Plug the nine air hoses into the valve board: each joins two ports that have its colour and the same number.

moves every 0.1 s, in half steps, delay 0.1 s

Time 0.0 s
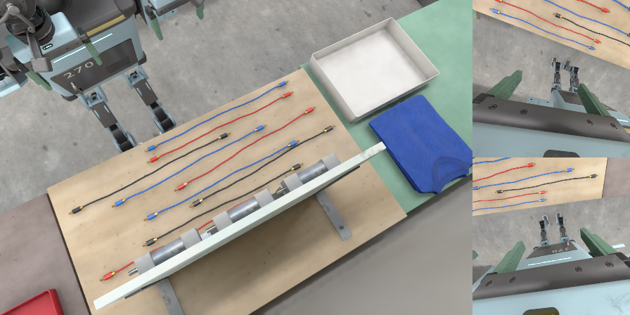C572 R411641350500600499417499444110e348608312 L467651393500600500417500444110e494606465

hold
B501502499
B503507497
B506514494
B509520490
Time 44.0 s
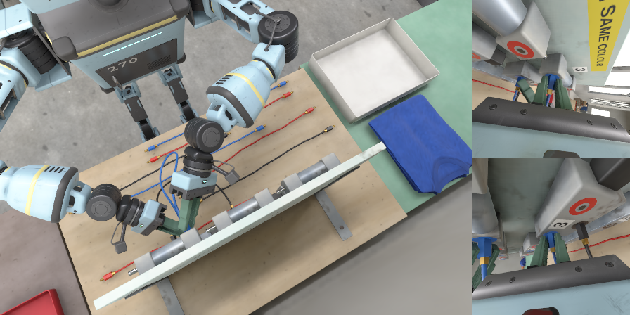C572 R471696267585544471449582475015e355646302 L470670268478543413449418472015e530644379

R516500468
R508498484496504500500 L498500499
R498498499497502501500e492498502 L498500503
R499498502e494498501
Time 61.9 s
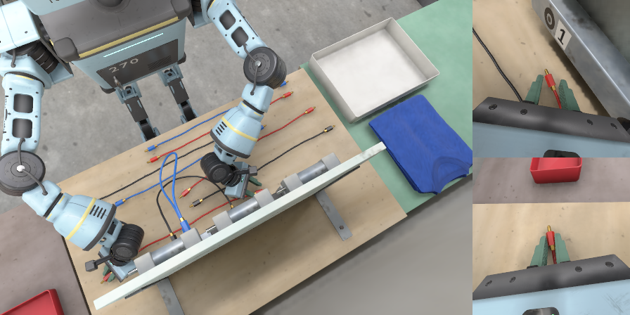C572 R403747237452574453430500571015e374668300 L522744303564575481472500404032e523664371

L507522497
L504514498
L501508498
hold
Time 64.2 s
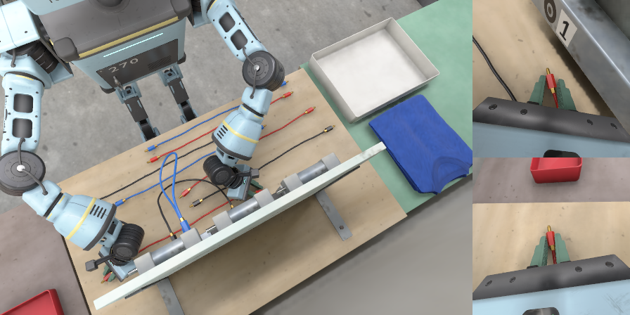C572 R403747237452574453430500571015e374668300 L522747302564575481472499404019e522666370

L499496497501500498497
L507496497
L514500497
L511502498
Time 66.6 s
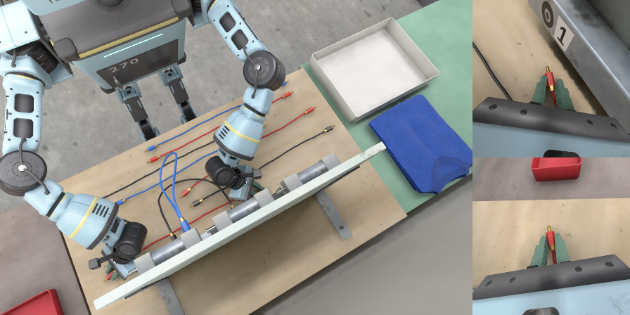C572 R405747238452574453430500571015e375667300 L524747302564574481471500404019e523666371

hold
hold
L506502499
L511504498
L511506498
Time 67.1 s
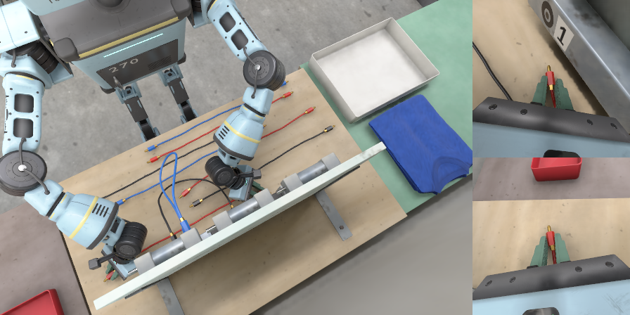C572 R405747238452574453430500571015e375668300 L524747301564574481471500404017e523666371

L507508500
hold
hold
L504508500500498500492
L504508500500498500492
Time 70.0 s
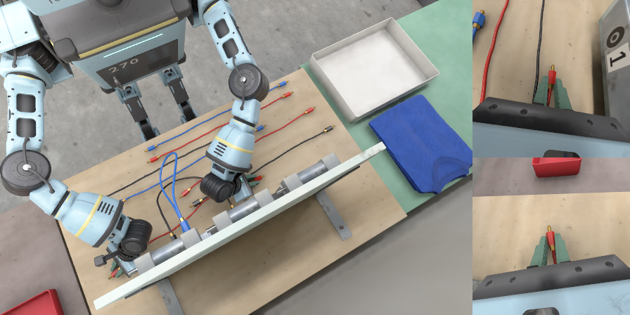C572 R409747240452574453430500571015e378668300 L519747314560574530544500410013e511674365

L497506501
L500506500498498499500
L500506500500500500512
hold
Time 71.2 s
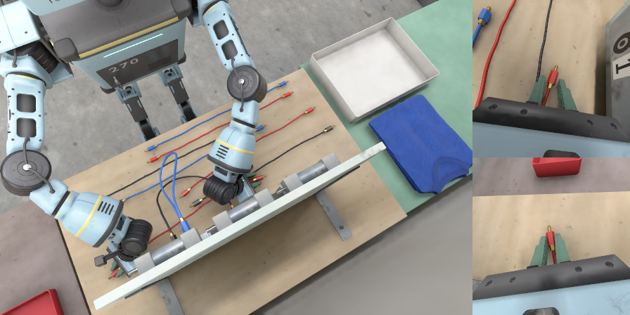C572 R409747240452574453430500571015e378668300 L521748315559574531547500412025e512675365

L503504502
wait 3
L512502508
L518500512
L516502508
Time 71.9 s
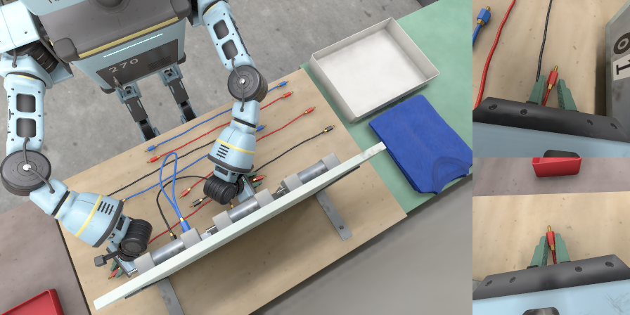C572 R409747240452574453430500571015e378668300 L522748316559574531547500411025e514674366

L506504502
L502504501
hold
L502504501499500502475
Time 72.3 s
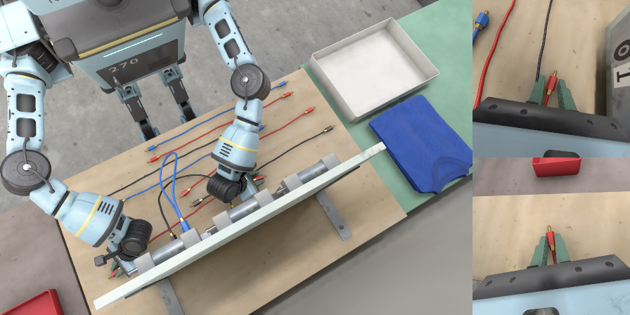C572 R409747240452574453430500571015e378668300 L523748316559574531547500411025e514674366

hold
hold
hold
hold
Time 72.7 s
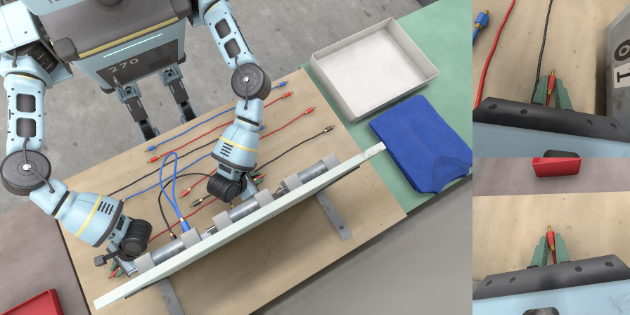C572 R409747240452574453430500571015e378668300 L523748316559575531547500412015e515674367

hold
hold
hold
hold
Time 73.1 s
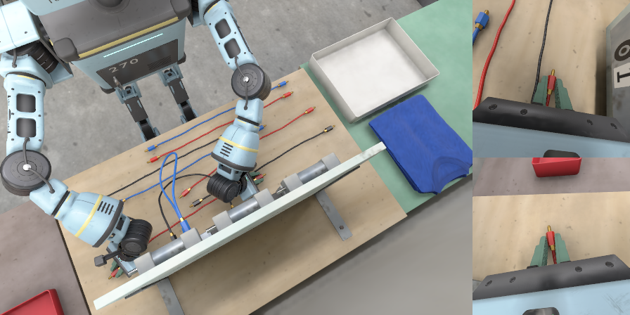C572 R409747240452574453430500571015e378668300 L523748316559575531547500412015e515674367

hold
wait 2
R501496503 L501500503
R500490504 L498494503
R500480507 L497482505
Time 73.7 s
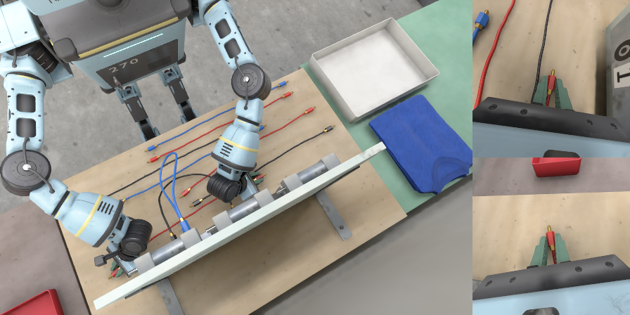C572 R409746240452574453430500571015e377667300 L523747317559574531547500412015e515674367

R498472511 L494472506500500500500
R499464513 L491462506
R500458514 L490456508
R502456511 L491454503
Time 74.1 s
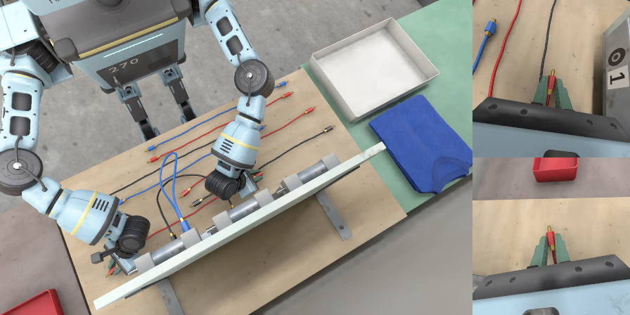C572 R409739242452574453430500571015e374662299 L522741318559574531547500412015e518668368

R502458508 L492458502
R501468506 L494470501
R501480503 L499480502
R501492503 L499490502
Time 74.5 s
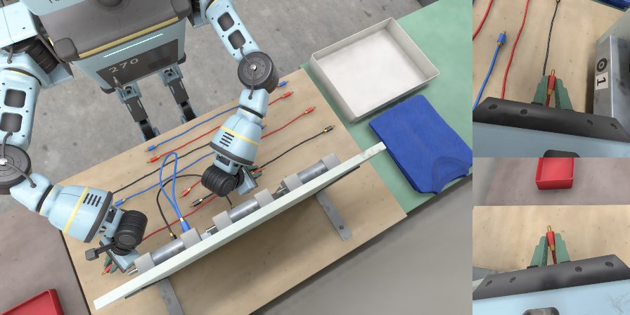C572 R409731244452574453430500571015e372658300 L520733318559574531547500412015e519664368

hold
hold
hold
hold
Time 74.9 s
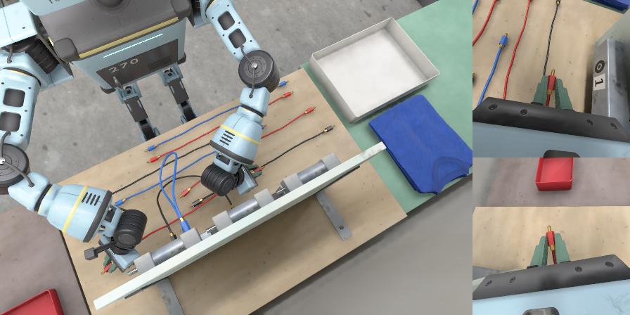C572 R409731244452574453430500571015e372657300 L520732319559574531547500412015e519664368

hold
hold
R495498508 L495498508
R489496521 L488496518e508484505
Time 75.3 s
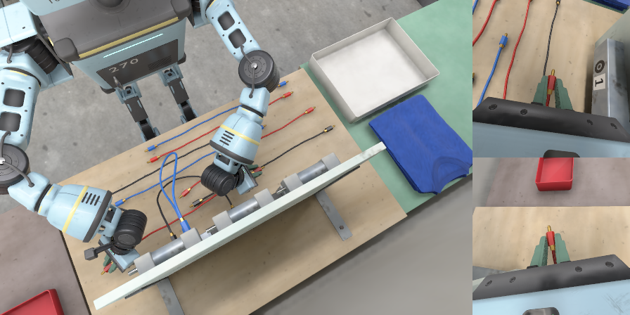C572 R409731244452574453430500571015e371657300 L520732319559574531547500412015e519664368

R481492537 L480492535e512468508
R474490552 L471490548e515466510
R466488564 L466488559e519466515
R464488570 L463488564e513458513
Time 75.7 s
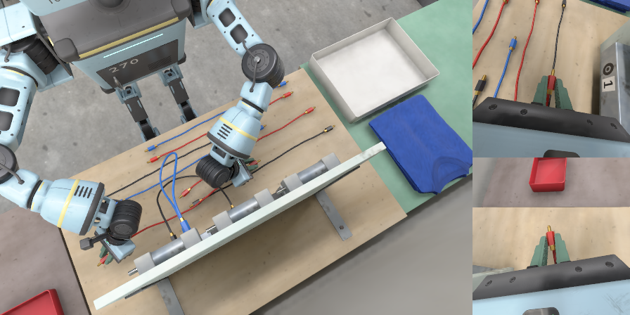C572 R404729254453574453430500571015e363653300 L515730327559574531546500411015e523656371

R463488572e458478506 L462488566e510464511
R463488572 L459488567e513476513
R465486573 L459486567e510476511
R465486573 L460486565e497460508
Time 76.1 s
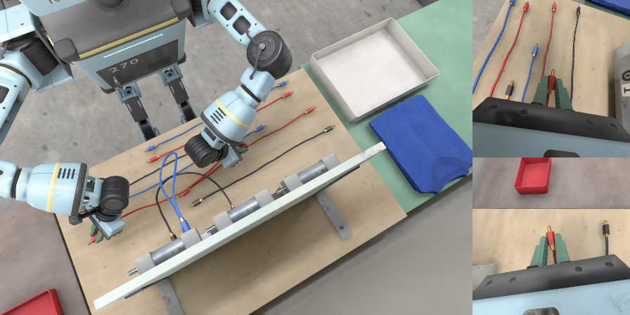C572 R396726269453574453430501571015e353649301 L507727342559574531546500411015e525649374

R462488573 L461488568e492464505
R464484570 L460484565
R464490570 L460488565
R470486564502498501500 L461482556500500500500
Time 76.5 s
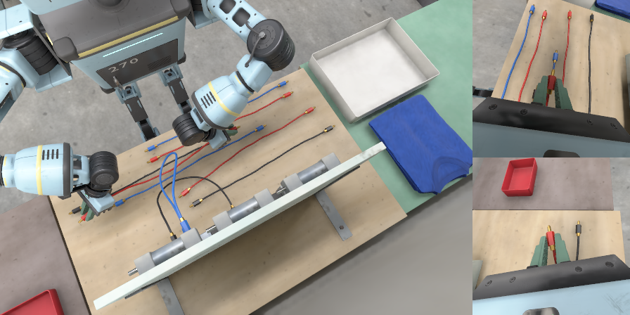C572 R388723285453575453430501571015e345647303 L498724356559574531546500411015e524644375

R486486548501494498500 L461470539497506501500e484470499
R504484527500490493500 L461454515493512503500e470440502
R528482501501484487500 L462436485491520503500e468432508
R546480480504478483500 L461422461487526506500e474436514
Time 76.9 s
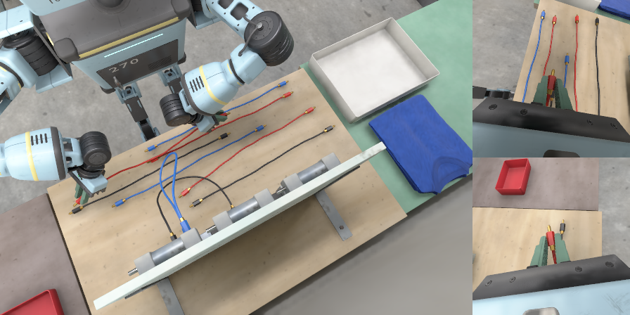C572 R387719294459576450426503567015e341645305 L490716363560576524540497408015e519633376

R556484469505474482500 L461418451487530506500e468430520
R564476463501472479500 L463408443484532506500e460418529
R562480464501472479500 L461410442482532505500
R561480465501474477500 L460414441482532505500
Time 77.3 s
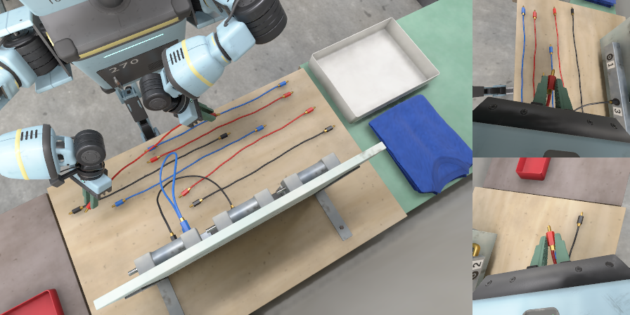C572 R400715287480582446415513551015e339644306 L482697352560580502519488403015e513618381

R558480469501474477500 L461422439485532505500
R555480474499474476500 L460428436485532505500
R552482479496474473500 L455434433485532505500
R549482484495474471500e475508510 L454440432485530505500
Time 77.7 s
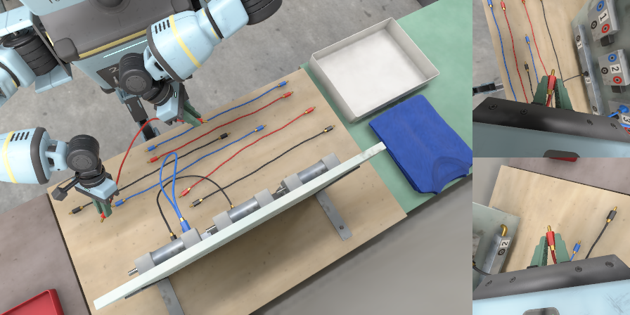C572 R411711281502583445411526536015e336645307 L474682340555581481499478402015e511613383

R548480485495476471500 L454444432482530505500e486496496
R550480485495476471500 L454444432482532505500
R549482487497476472500 L455450430485532505500
R548480485495476471500 L454452427485530505500
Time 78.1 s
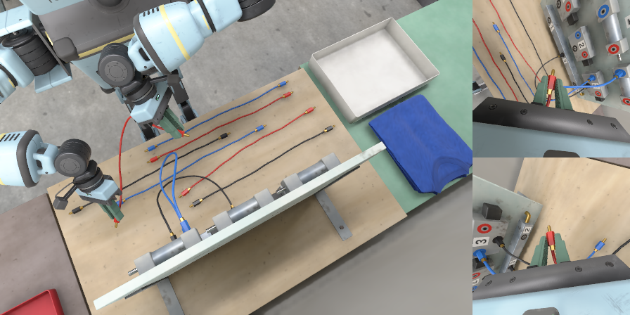C572 R423707278533577446414548516015e329648309 L462668323544579457475465410015e506612382

R542482487496478469500 L456470424483530504500
R541482488497478467500 L458486418482532505500
R540484490499480468500 L463502414484532506500
R540484490499480468500 L466514409484532506500
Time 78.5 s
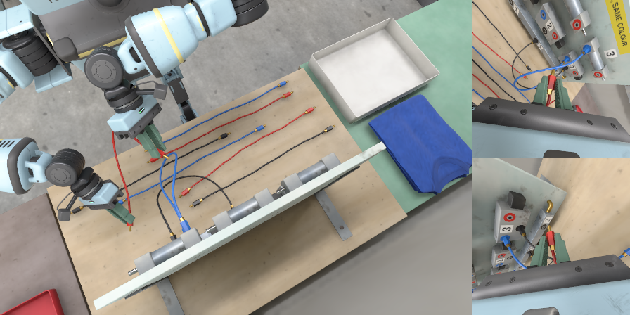C572 R432703275558565452426567502015e325653311 L452663306529574440457454422015e504616378

R539484492497480467500 L467522407483530504500
R538484493497482467500 L465522406483530504500
R536484492500482467500 L463522407484532506500e491544470
R537484491500482467500 L466522409484532506500e490544472
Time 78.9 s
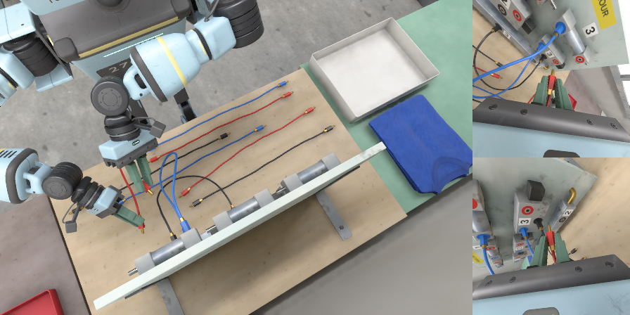C572 R441699274578548461445583492015e324658310 L444666286511567427442444440015e502625371

R536484492499482468500 L469522416485530505500
R530486493499484473500 L472518425487526506500
R522492495499490480500 L478516445491518503500
R514494497499494487500 L487510465493512503500
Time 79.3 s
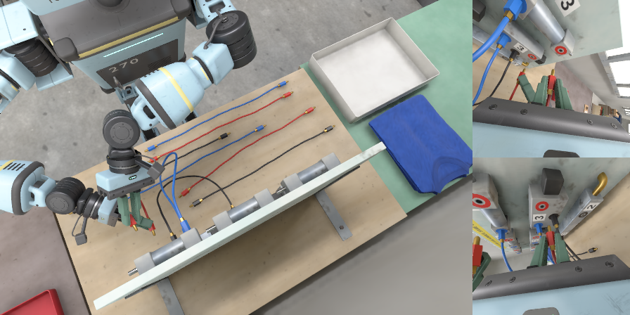C572 R448696272591530472465593486015e326665309 L438670269493560420434437459015e499634366

L494504484
R502498501
L500502500500500500500
hold
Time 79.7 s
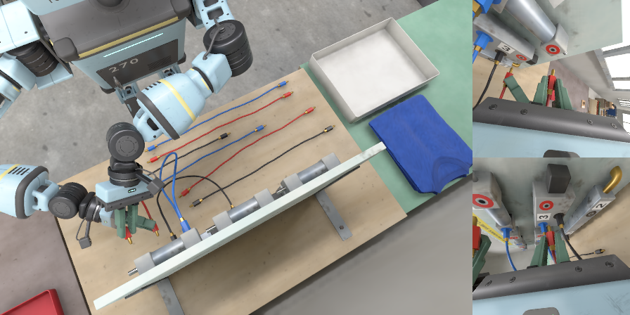C572 R449696272593526473469594485015e326666309 L436671265489558419433436463015e498636365

hold
hold
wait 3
L501498503
hold
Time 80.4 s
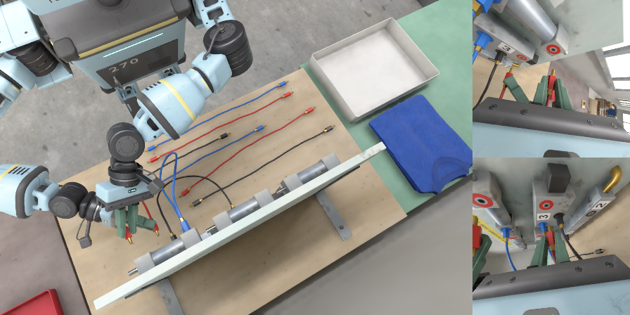C572 R449696272593526473469594485015e326666309 L436671265489558419433436463015e498636365

hold
hold
R501500491500498500500 L508500495500502500500
R501500479 L516498489
R501498469500498500500 L525496483500504500500
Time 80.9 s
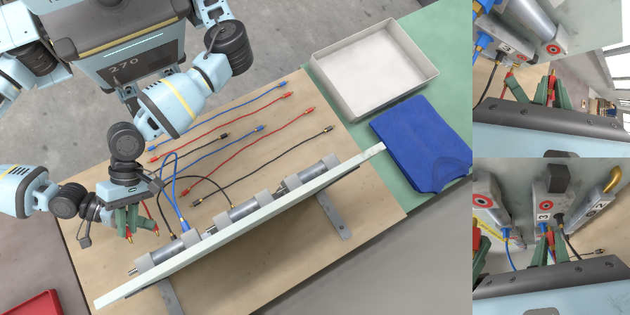C572 R449696270593526474469594485015e328663308 L438671265489558419433436463015e499636365

R501498462498498499500 L529496481
R505498467 L525498480499504502500
R506498476 L516500482
R508498481 L511498483
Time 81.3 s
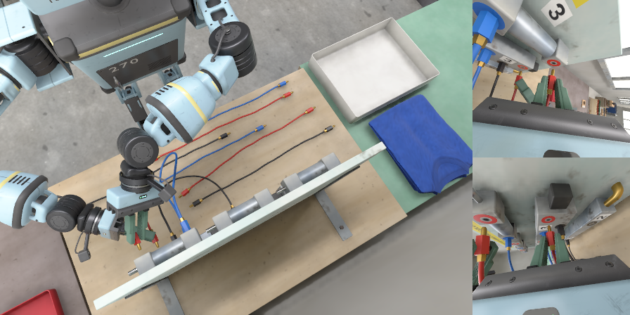C572 R450696263593526475470594484015e332658307 L443670261486558420432435465015e501638365

R506500483 L508498484
R506502487 L506500487
R507498490500500500500 L504500491
hold
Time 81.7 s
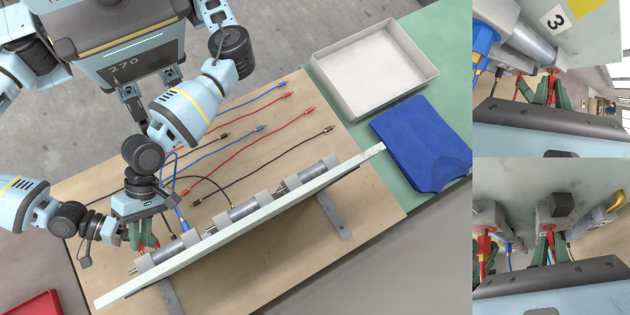C572 R451696261593526475470594484015e334656306 L444670258486558420432435465015e500639364

hold
R504500493 L506500487
L510500480
L513498473497498498500
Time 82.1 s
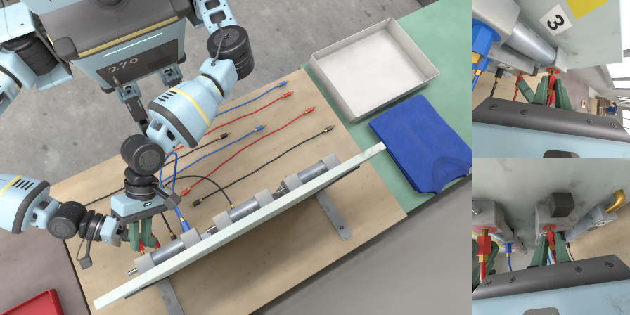C572 R451696261593526475469594484015e335656306 L445670258486559420432436465015e499640364

L516498468
L516500468494498498500
R505500492 L519500463491496499500
R509500487 L521500456
